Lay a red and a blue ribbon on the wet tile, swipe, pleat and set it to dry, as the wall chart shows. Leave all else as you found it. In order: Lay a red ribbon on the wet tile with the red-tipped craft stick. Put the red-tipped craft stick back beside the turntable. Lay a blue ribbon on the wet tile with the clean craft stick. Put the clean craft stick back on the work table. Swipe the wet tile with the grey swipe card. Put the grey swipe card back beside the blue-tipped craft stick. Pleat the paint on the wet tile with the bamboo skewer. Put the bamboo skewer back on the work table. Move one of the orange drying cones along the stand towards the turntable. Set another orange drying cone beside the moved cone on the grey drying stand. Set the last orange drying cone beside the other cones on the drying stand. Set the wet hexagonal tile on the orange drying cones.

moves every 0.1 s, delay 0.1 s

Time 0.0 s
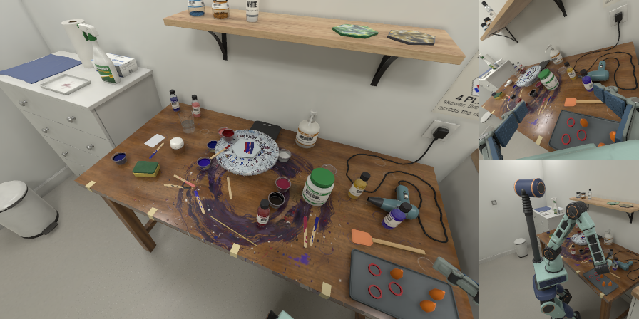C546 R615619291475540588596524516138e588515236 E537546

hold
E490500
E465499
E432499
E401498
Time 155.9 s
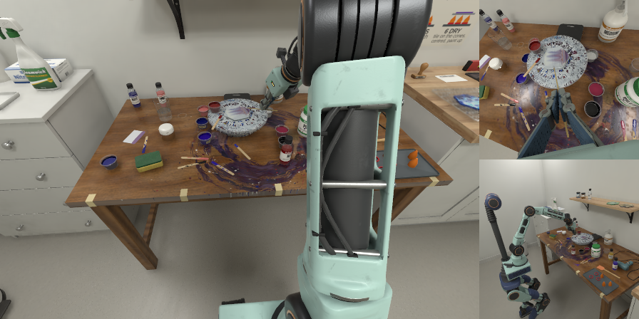C545 R520603417469582547584500555002e524514304 E496545

R506517465503489503500
R506518465503488503500
R507520465503487504500
R507521466503486504500
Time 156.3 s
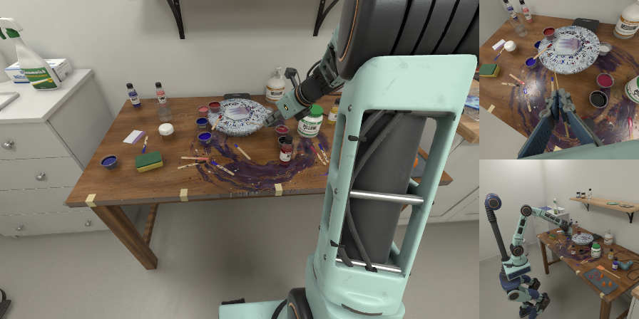C545 R523610401458578546573500568002e531510297 E496545

R507522469503485504500
R507523471503484505500
R507525475503483506500
R507526479503482507500
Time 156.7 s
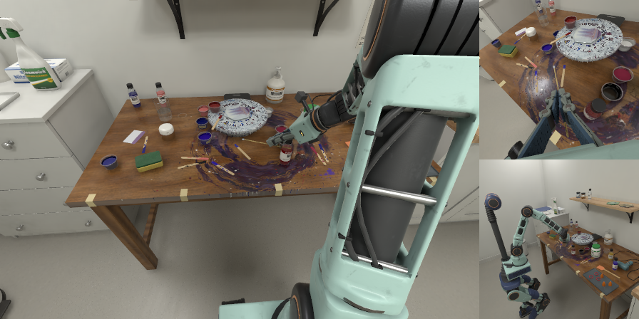C545 R526620387443572539557500582002e538512299 E496545

R507527484503482507500
R508527489503482507500
R506528494502483507500
R505527497501484506500
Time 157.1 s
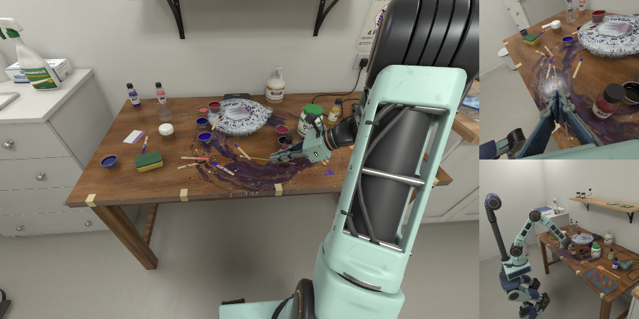C545 R529631380427563525533500595002e548522313 E496545

R505526498501487505500
R504525500501491504500
R502521500501494502500
R501516501501497501500
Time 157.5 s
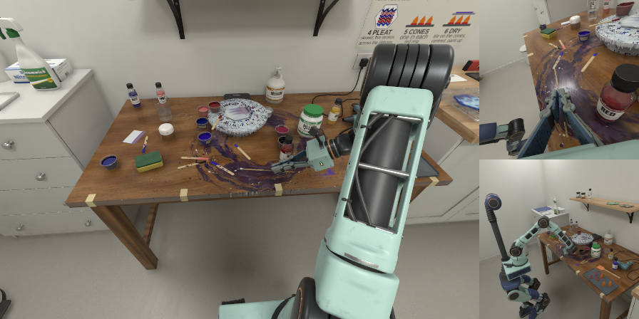C545 R531643379418556510513500599002e556537325 E496545

R500511500
R500507500
R500503500
hold
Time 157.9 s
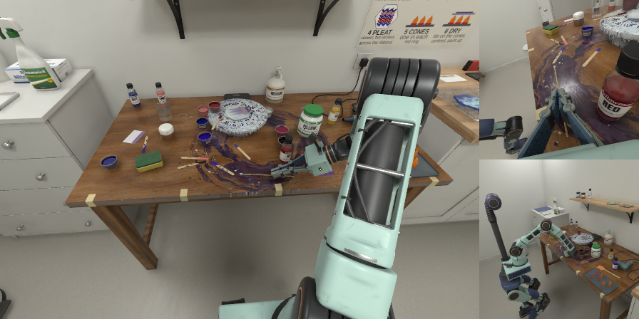C545 R531648379417555509510500599002e558541327 E496545

hold
R500500500
R500502500
R500503500
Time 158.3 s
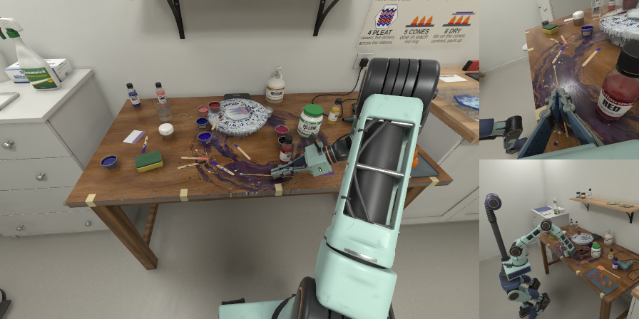C545 R531648379417555509510500599002e558541328 E496545

R500503500
R500503500
R500503500
R500503500
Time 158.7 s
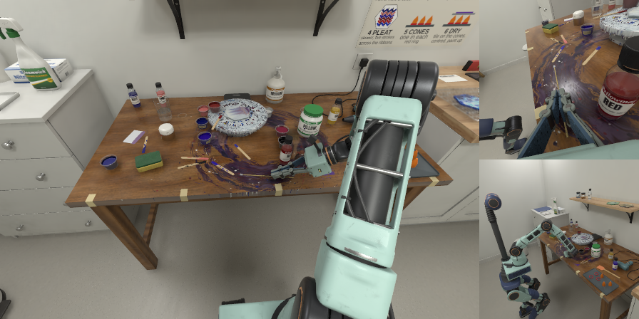C545 R531649379417555509510500599002e559542328 E496545

R500503500
R500500500
hold
hold
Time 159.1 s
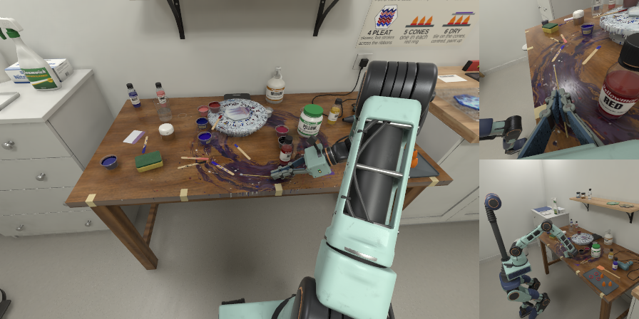C545 R531650379417555509510500599002e559542328 E496545

hold
hold
hold
hold
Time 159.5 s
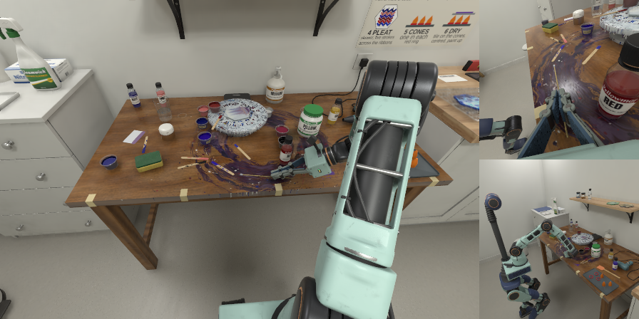C545 R531650379417555509510500599002e559542328 E496545

hold
R500499500500500500510
R500499500500500500508
hold
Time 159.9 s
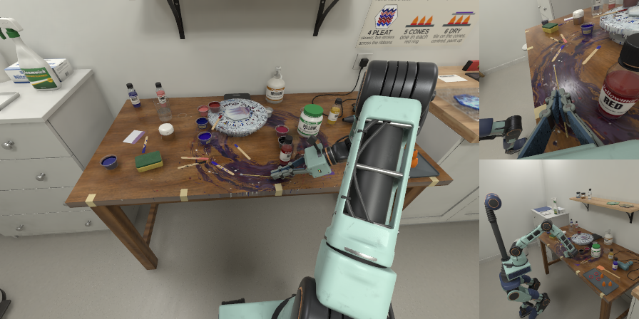C545 R531650379417555509510500599002e559542328 E496545

hold
hold
hold
hold
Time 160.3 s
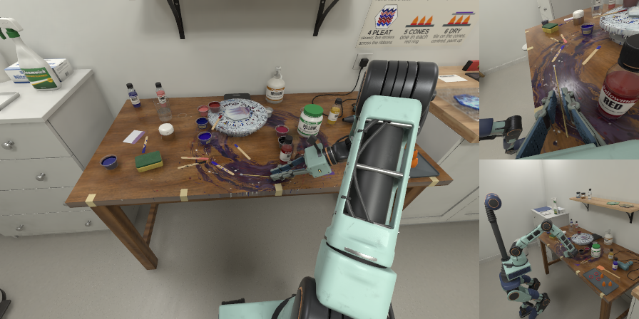C545 R531650379417555509510500599014e559542328 E496545

hold
R500498500
R500496500
R502491500
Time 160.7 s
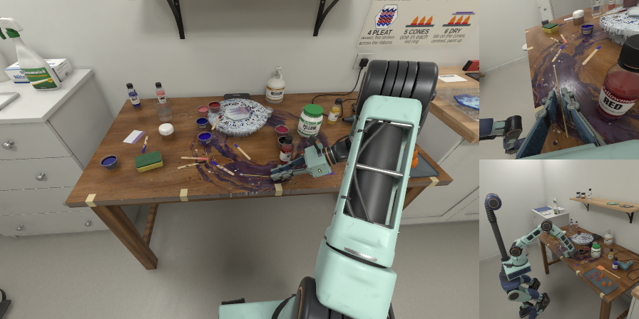C545 R531649379417555509510500599014e558542328 E496545

R504486500499500500525
R506483499
R507484499
R506487500
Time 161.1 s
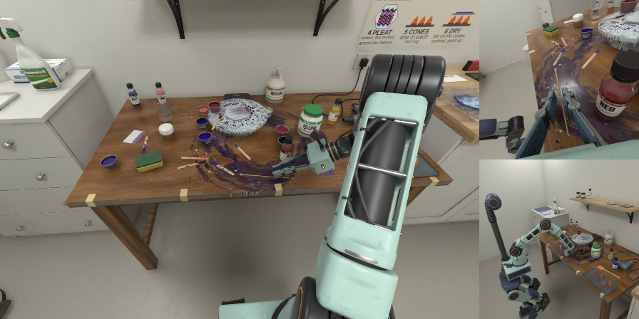C545 R533644379417555508510501599021e558539326 E496545

R505491500
hold
R501499500
hold
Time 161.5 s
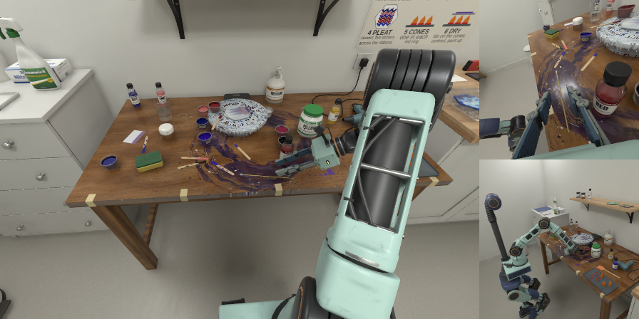C545 R535640379417555508510500599039e558537324 E496545

hold
R505499497500502500500
R512499494501506500500
R523498489501512500500
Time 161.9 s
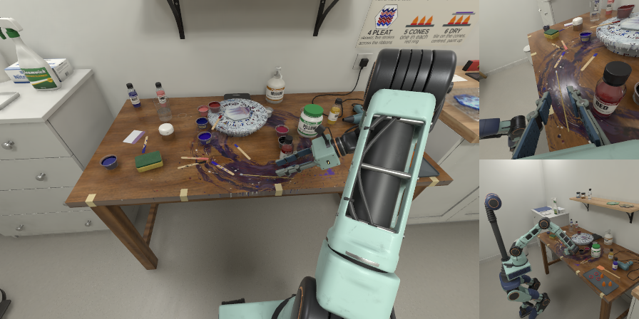C545 R536640378417555509511501599039e558536324 E496545

R532499484500516500500
R542497481500521500500
R550497479500526500500
R553497479500528500500
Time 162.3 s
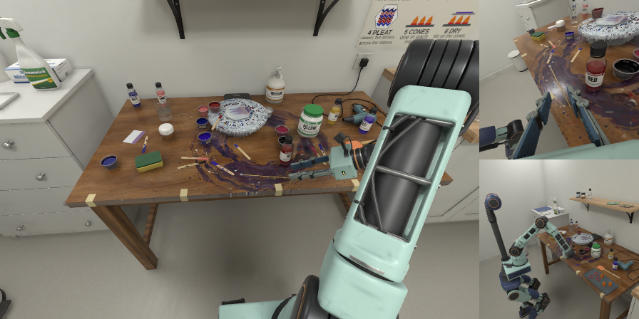C545 R549639372422555529535500594039e563531316 E496545

R555497481500529500500
R555497486499529499500
R554497491499528499500
R554497497499529500500
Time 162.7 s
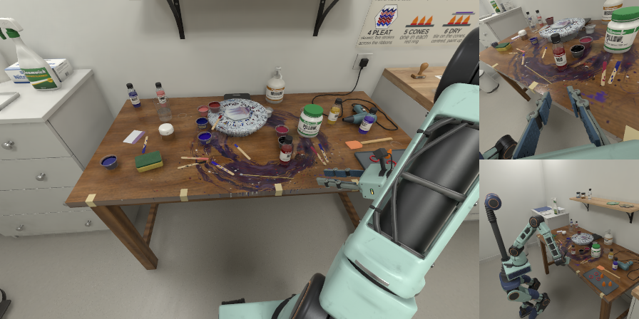C545 R573637365442556560572500570039e569525304 E496545

R554497502500529500500
R555496508500529499500
R554496513499529499500
R553496518500529500500
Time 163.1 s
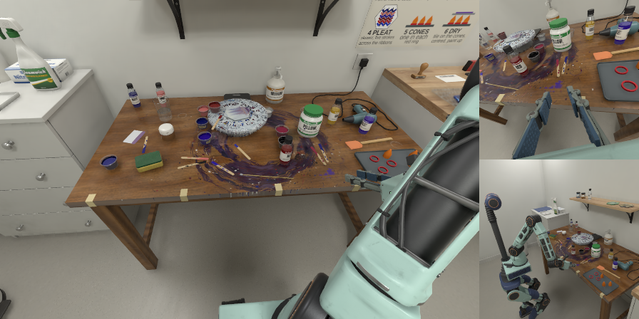C545 R598636365473556578595500532039e571523299 E496545

R553496523500530500500
R552496527500529499500
R548496529500528499500
R542497526499525499500
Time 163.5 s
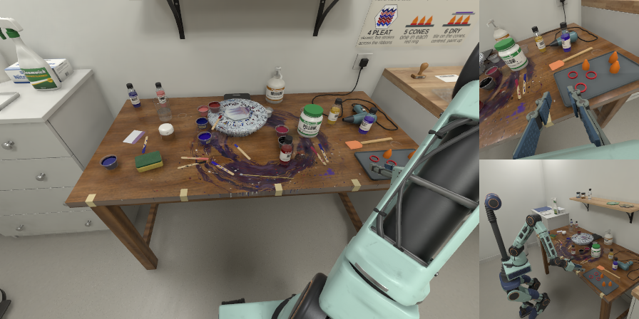C545 R621635374509557582599501489039e568522301 E496545

R533497522499520499500
R523497517500514499500
R514498512500509500500
hold
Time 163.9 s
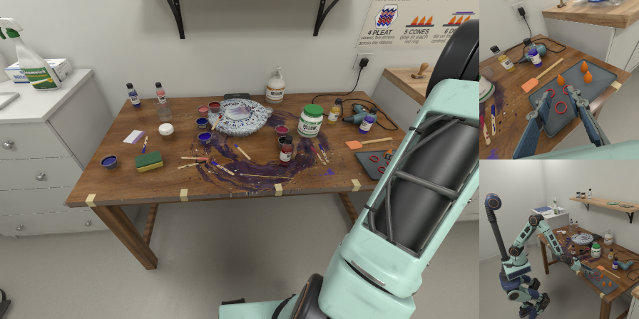C545 R637634383533558575592500460039e565524306 E496545

R501500503
R500500501
hold
hold
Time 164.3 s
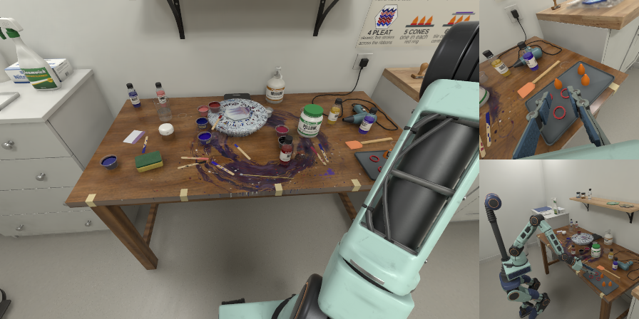C545 R638634385535558574590500457039e565525307 E496545

hold
R501500505
R504501510
R506503517500501499500
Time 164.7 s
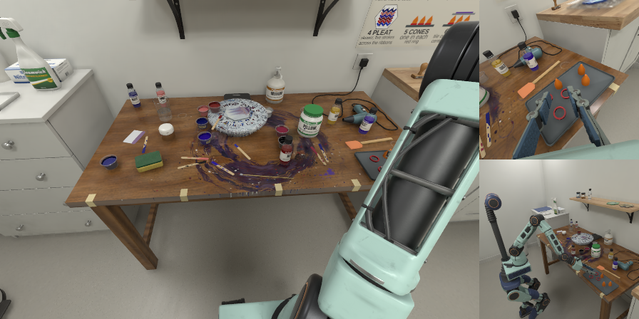C545 R638633386535558574590500457039e565525308 E496545

R509503522
R510504525
R511505525
R509509521
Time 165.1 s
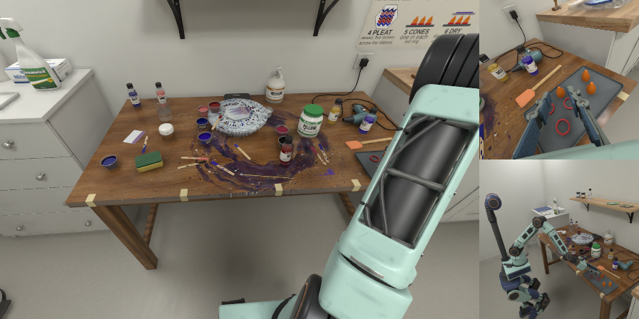C545 R642635395536557573590500456039e566530312 E496545

R506512516
R504516511
R503517506
R502515503
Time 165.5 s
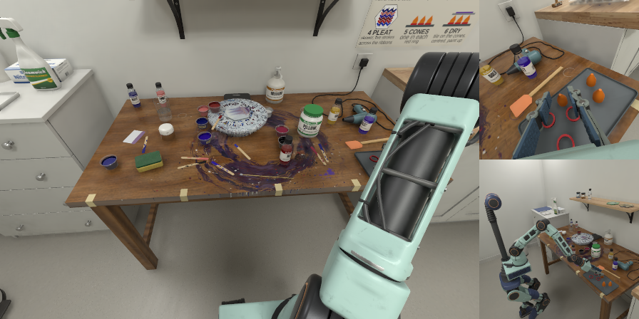C545 R645640402536557573590500456039e569536317 E496545

R501511501
R500507501
R500504500
hold
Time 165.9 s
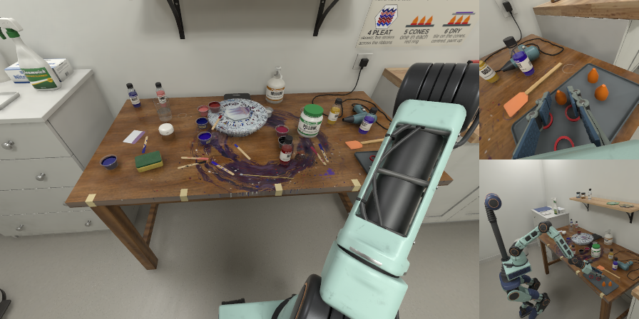C545 R646645403536557573590500456039e570540320 E496545

hold
hold
R500500500500500500484
hold
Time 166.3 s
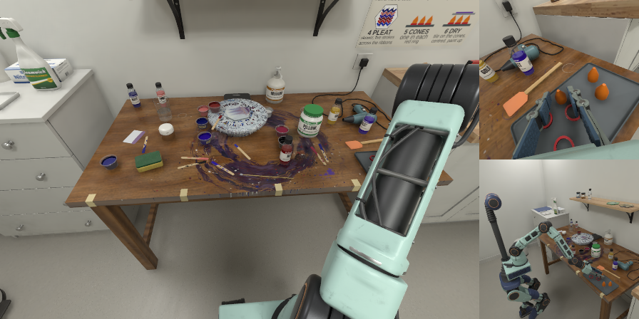C545 R646646403537557573590500456039e570540321 E496545

hold
hold
R500501500500500500496
hold
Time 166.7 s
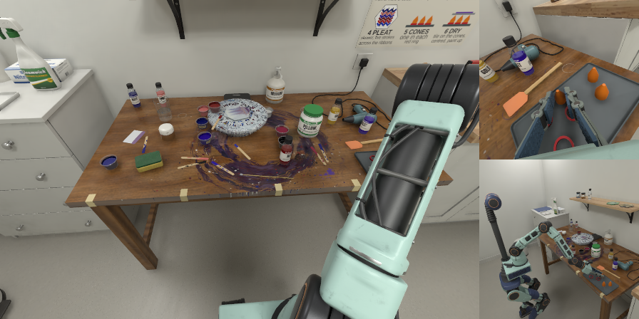C545 R646646403537557573590500456025e570540321 E496545

hold
hold
R500495500
R500488500
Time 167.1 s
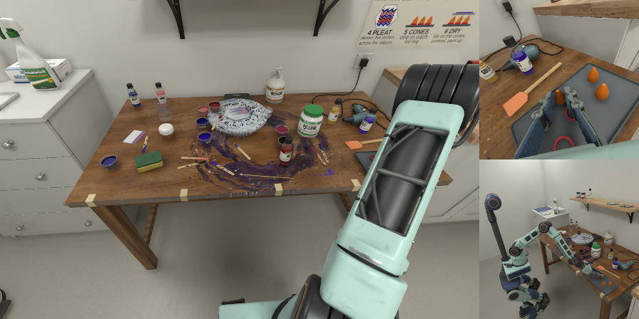C545 R646646403537557574590500456025e570541321 E496545

R500478500
R498473498
R492475492
R484481485
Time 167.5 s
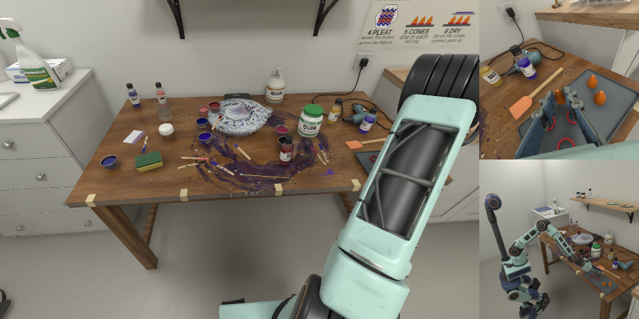C545 R645638403537557573590500456025e568535317 E496545

R474491476
R466499469
R464502467
R466503469500500501500
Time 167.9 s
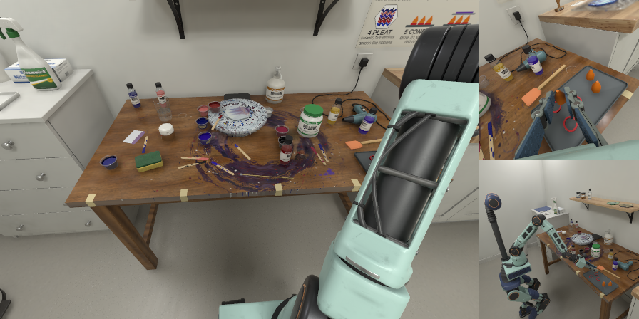C545 R634633393537557574590500456025e560526312 E496545

R474503476
R483502484
R492502493
hold
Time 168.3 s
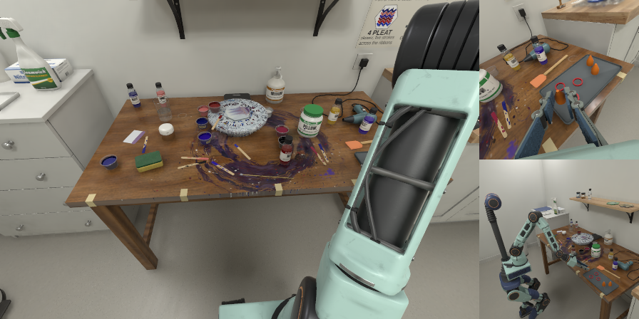C545 R623633382537557574590500455025e554521308 E496545

hold
hold
R502500504
R505500509
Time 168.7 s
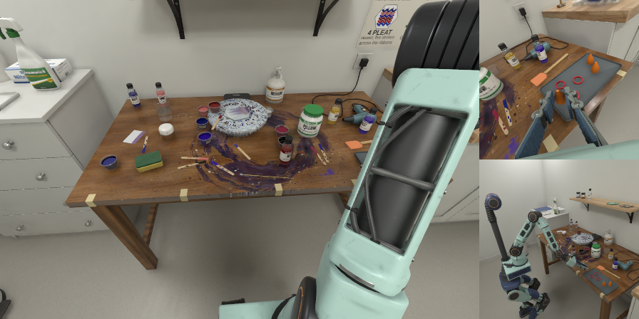C545 R622634381536557574590500456025e554520308 E496545

R510501517e507506505
R513502523
R514502526
R514502526
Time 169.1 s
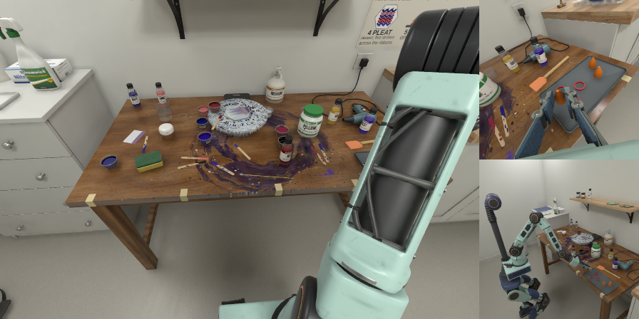C545 R626634388536557574590500456024e556523310 E496545

R512506522
R509511517
R505515511
R503517505
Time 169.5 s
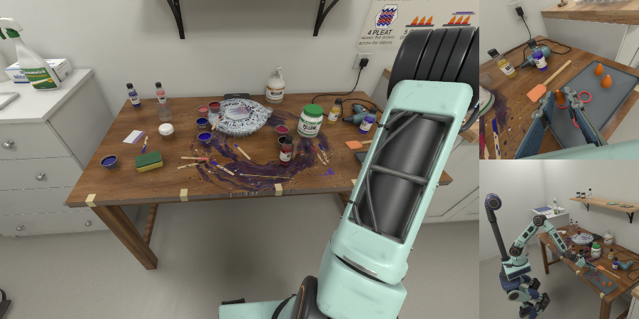C545 R631637398536558573590500456024e560529316 E496545

R501516502
R500512501
R500508501
R500505500
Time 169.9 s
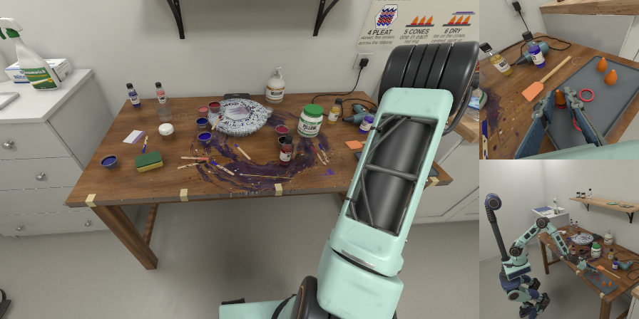C545 R632644400536557574590500456024e561534320 E496545

R500503500
R500503500
hold
hold
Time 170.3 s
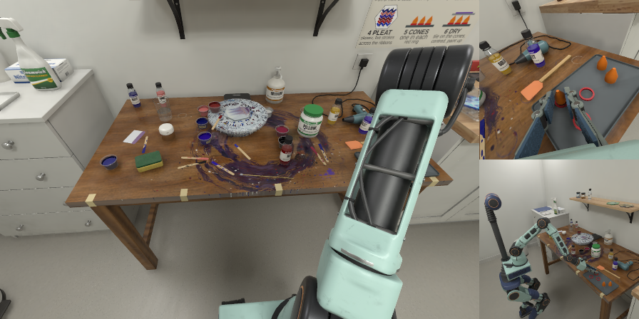C545 R632645400536557574590500456024e561535321 E496545

R500503500499500500500
R500504499
R500505499
hold
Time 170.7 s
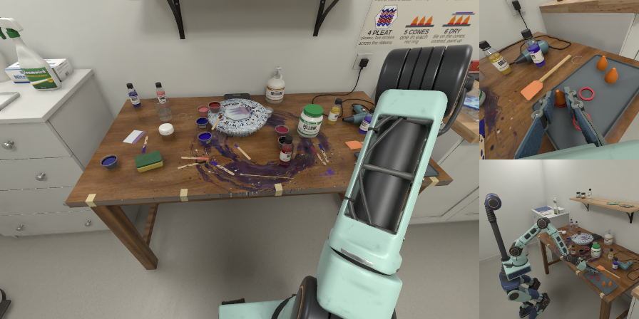C545 R632645400537557574590500456025e561535321 E496545

R500505500498500500500
hold
hold
hold
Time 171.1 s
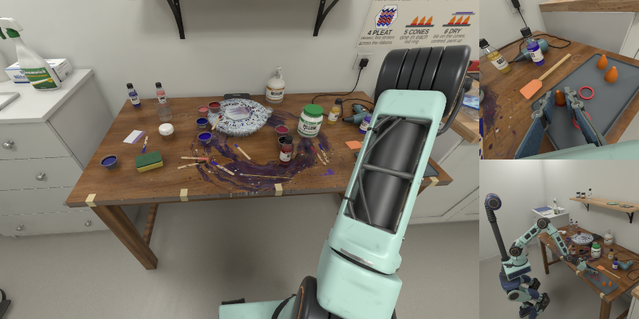C545 R632646400537558573590499456025e561535322 E496545

R500500500500500500500
hold
hold
hold
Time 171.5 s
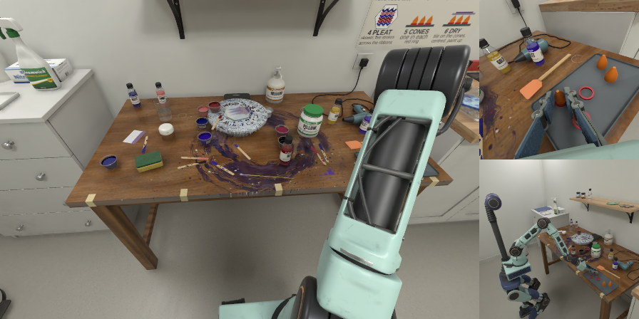C545 R632646400537557573590499456025e561535322 E496545

R500500500500500500514
hold
hold
hold
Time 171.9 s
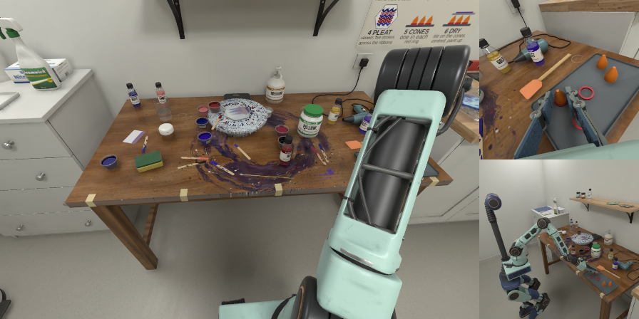C545 R632646400537558573590499456035e561535322 E496545

hold
R500498500
R500495499
R500488498500500501500
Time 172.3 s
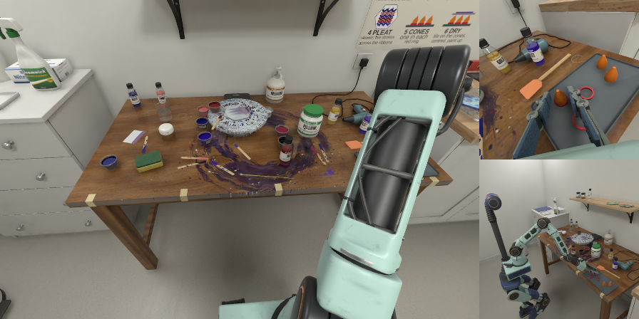C545 R632645400537557573590499456039e561535321 E496545

R500481497
R504479492
R509481486
R516486478
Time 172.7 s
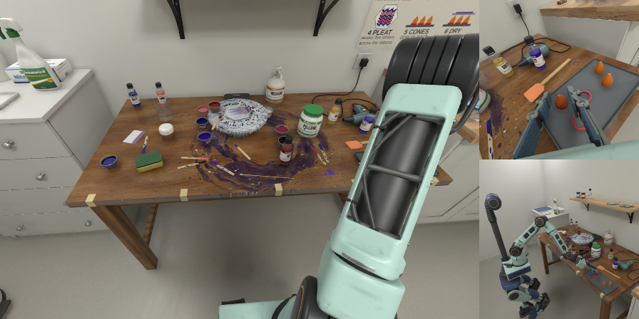C545 R633638398536558573590500456039e560530317 E496545

R522491471
R527496466
R530500463
R528501465
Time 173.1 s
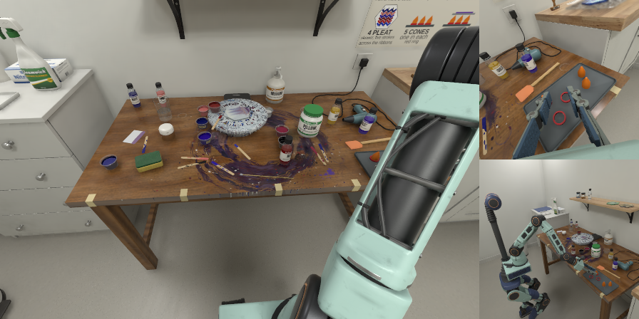C545 R642634386536558573590500456039e565527310 E496545

R524501470
R517501478
R511501486
R506500493
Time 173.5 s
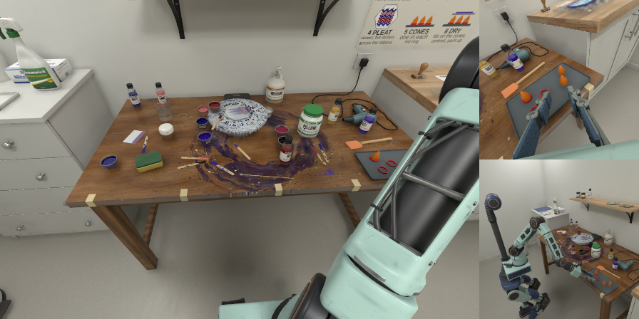C545 R652634373536558573590500456039e572527305 E496545

hold
hold
R503500505e504501498
R506500510e505504501
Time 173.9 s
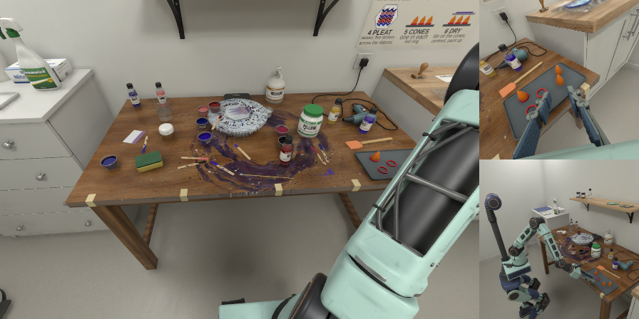C545 R654634371536558573590500456039e573528305 E496545

R510501517
R511502524
R513503527
R514503527
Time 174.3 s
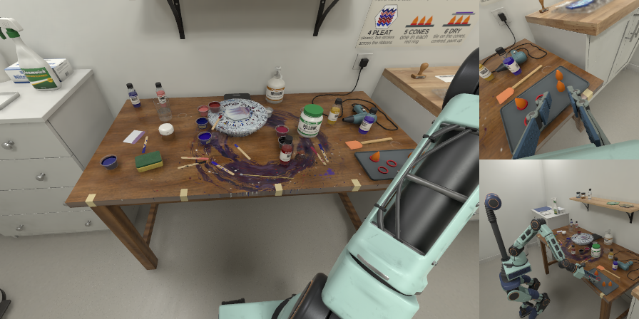C545 R658635378536558573590500456039e575531307 E496545

R513506523
R510511518
R507515512
R504517508
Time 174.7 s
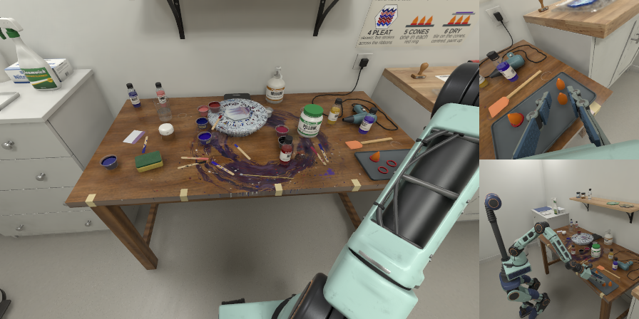C545 R663638388536558573590500456039e579538311 E496545

R502516504
R500514502
R500508500
R500505500
